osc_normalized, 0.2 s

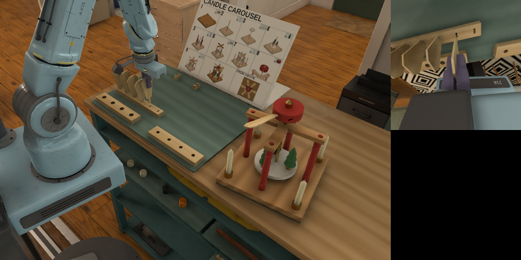R 395 125 114, 1 -2 -100, 19 -98 2, 2. Base. Camera -30 -710 710, 45 61 -65, 81 -59 1

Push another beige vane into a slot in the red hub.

[0.018, -0.037, 0.028, -0.060, 0.001, 0.022, 1.00, 0.000, 0.000, 0.000]
